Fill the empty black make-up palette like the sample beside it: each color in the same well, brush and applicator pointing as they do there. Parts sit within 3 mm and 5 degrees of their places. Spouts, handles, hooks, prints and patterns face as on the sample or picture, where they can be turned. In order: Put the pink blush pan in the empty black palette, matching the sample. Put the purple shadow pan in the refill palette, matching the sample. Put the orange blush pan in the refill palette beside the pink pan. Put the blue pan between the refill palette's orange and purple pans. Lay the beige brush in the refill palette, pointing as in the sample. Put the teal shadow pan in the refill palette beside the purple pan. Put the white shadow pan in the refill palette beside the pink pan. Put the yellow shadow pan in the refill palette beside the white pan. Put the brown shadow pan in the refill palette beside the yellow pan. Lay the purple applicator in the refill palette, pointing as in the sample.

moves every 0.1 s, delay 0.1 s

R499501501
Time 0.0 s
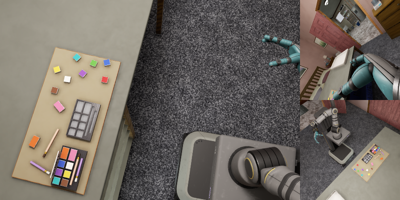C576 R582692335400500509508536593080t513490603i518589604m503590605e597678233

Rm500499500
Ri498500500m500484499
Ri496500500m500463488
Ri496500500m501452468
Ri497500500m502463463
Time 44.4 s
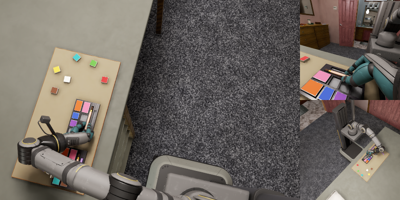C576 R447754294517577562596500473002t514525605i514543605m505537557e481696241

R501489500501500500500i499511499m500500503
R501489500t499496499i499508499m500500504
R501493500t499500500m500499503
Rt499503500m500500502
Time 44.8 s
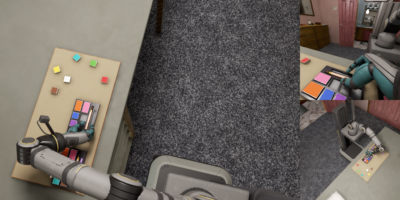C576 R447751294517576562596500473012t514520604i513553605m505537560e482695241

Rt500504500
Rm500500501
Rt500502500
R500501500t499502500i500498500
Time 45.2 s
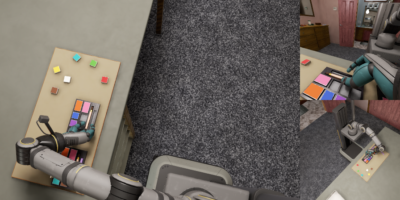C576 R447750294517576562596500473009t513524604i513554605m505536562e482695241

R499499499t500504500i501496500
R498497496i501495500
R495496488t500504500i500495500
R493497479t500504500i500495500
R491502473i500495500
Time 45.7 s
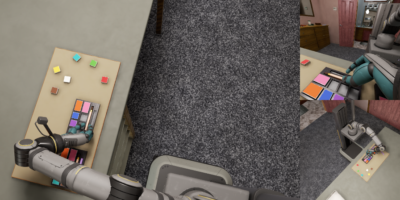C576 R446749292517576562596500473002t513528604i513549605m505536562e482695240

R491507472t500504500i501495500
R493510480t500504500i501495500
R496510488t500504500
R499508497t500504500
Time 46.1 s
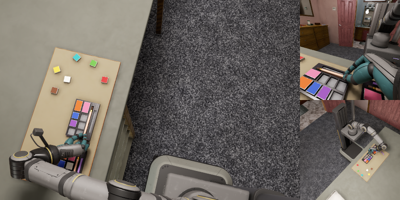C576 R443751284517576562596500474000t513532604i514544606m505536562e481695237

R500506502t500504500
R501505505t500502499i500496498
R501504505t500506498i501491497m500500499
R501504505t500504498i501494498m500500497
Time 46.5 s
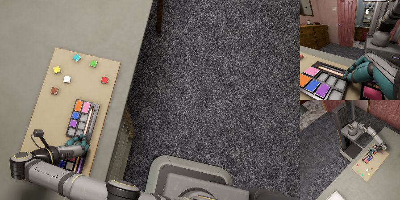C576 R443752284517576562596500473000t513533605i514543605m505536562e480696237

R501503504
R501500503m500500497
R501496502
R500491501t500505499i500498499
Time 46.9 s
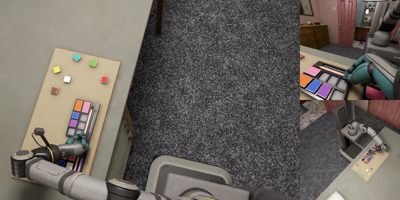C576 R444753285517576562596500473000t512532604i515541605m505536559e480696238

R500488501t500504499
R500490500i500499500
Rt500504499i500501500m500500501
Rm500500502
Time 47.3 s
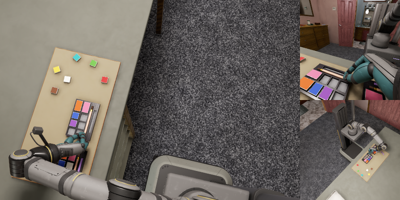C576 R444749285517576562596500473000t512532605i514541605m505536558e481695238

Rt501505498i501498499m500500501
Rt500504499i500499500
Rt500503499
Rt500504499
R500501502t501505498i501498499
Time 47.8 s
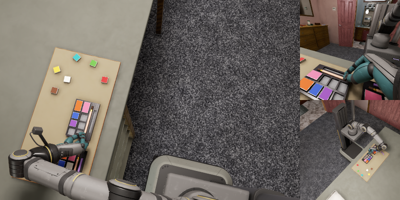C576 R444749285517576562596500473000t512532605i514542605m505536560e481695238

R500500506500498500500t500499499i500503500m500500501
R499499513500494500500t500488500i499514501m500500502
R498497525501489500500t500482500i498522501m500500503
R496496537502483500500t500484500i498521500
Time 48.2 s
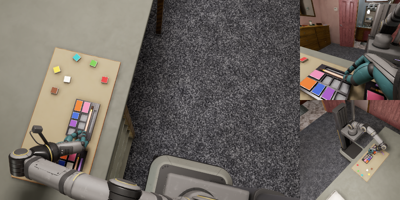C576 R443748287515576563597500476002t512528604i514548606m505536561e481695238

R495495547503479500500i499513499
R495495553503476500500
R495496556503475500500e509488506
R495497557503474500500
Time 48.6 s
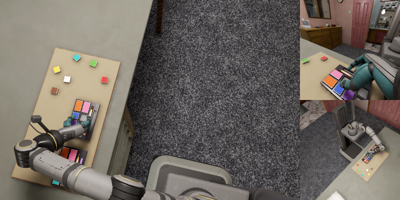C576 R441747302501575567600501498023t512515604i513564606m505536562e483692240

R494499558503474500500i500499500
R494500558503474500500t501501501
R494502558503474501500
R494504558503474501500
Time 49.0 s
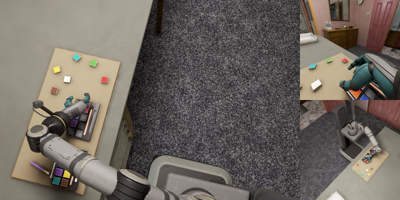C576 R439746320483573566597500525023t512515604i513564606m505536562e486690243

R495506558502474502500
R495508558502474502500
R495509559502474502500
R495511558503474502500
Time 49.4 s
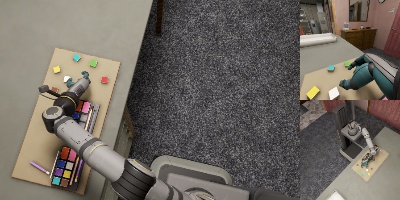C576 R437747338464571561586500551022t513515605i513564606m505536562e489689249

R495512552502477502500
R496514544502480502500
R497513530501486502500
R498510518
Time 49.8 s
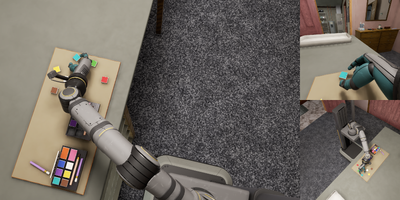C576 R435751353449569551571500570022t513515605i513564606m505536562e492692257

R499507508
hold
hold
hold
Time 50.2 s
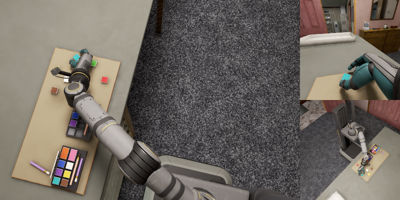C576 R434753356446568549568500574022t513515605i513564606m505536562e493694260

hold
R499507500t500506500i500494500
R499512501
R499512501t500506500i500494500
Rt500506500i500494500
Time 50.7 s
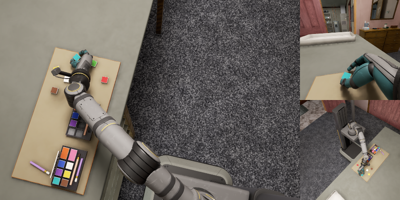C576 R434755357446568549568500574015t513520605i513559606m505536562e492695260

R500504500t500506500i500494500
Rt499505500i500494500
Rt499503499i500496499
R500501500t500507498i501493498m500500498
R500498500m500500497
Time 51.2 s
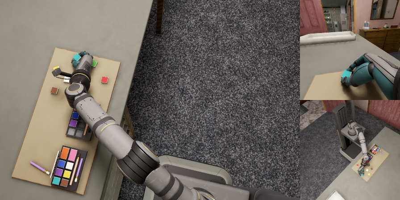C576 R434756357446568549568500574010t513523605i513555606m505536562e492696260

R500494499t500510498i501491498
R500488492500498499500t500509498m500500497
R500483482501496498500
R500482466501492497500e506466473
